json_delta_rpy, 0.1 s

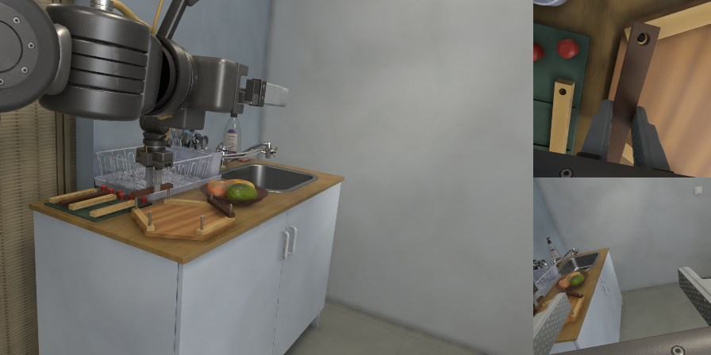R 588 -252 1287, 52 85 -9, 85 -52 0, 110. L 394 548 935, 0 0 -100, 82 -58 0, 20. Base. Camera 568 -764 1311, 13 96 -24, 99 -11 9

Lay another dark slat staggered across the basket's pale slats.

{"left": {"position": {"x": 0.1, "y": -0.1, "z": -7.0}, "grip": 0.00}}
